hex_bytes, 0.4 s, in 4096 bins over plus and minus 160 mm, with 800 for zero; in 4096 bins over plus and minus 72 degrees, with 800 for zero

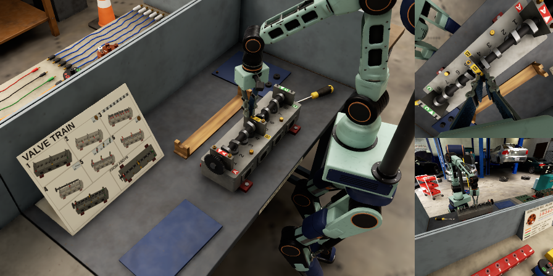R 145 971 1074, 2 100 -2, -88 1 -47, 9. Base. Camera 1140, 0 72 70, 100 0 0

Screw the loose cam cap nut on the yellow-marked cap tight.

7FD802801805803D59FF3800800800
